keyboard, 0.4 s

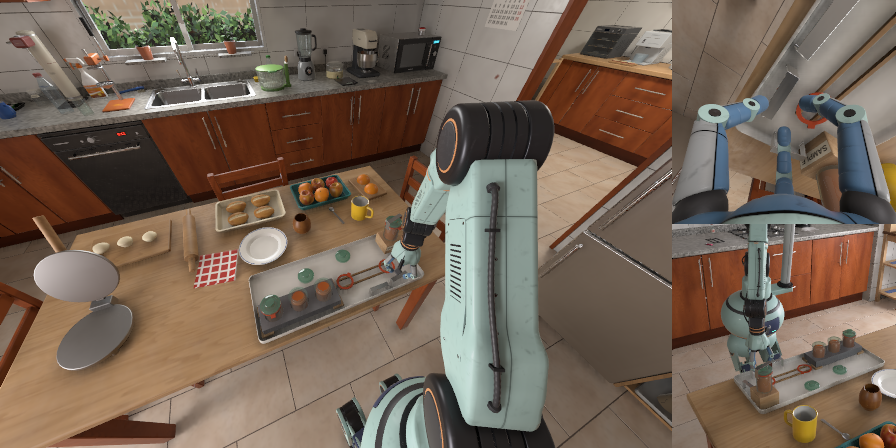R 231 699 439, 1 100 1, -50 -1 86, 41, tips 0 -29 146, 25 14 146, -25 15 146. Base. Camera 763, 0 72 69, 100 0 0

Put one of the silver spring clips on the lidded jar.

> a1 f17 s9
